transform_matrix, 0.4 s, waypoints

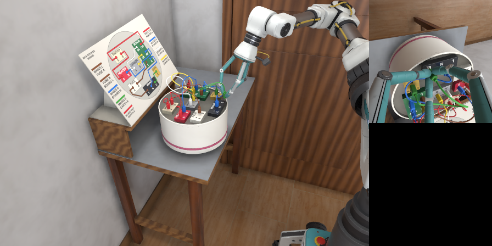R 534 -230 941, 34 35 -87, 55 68 48, 4, tips 0 -5 197, 9 4 198, -10 2 198. Base. Camera 339 714 1553, 29 -73 -61, -94 -32 -7
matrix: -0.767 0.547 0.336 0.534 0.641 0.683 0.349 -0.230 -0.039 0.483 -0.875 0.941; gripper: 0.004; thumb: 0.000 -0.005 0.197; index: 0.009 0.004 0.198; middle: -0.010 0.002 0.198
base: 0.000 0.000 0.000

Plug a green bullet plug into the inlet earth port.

matrix: -0.766 0.547 0.339 0.553 0.642 0.682 0.350 -0.225 -0.040 0.485 -0.873 0.937; gripper: 0.000; thumb: 0.000 0.002 0.194; index: -0.007 -0.004 0.191; middle: 0.007 -0.005 0.191
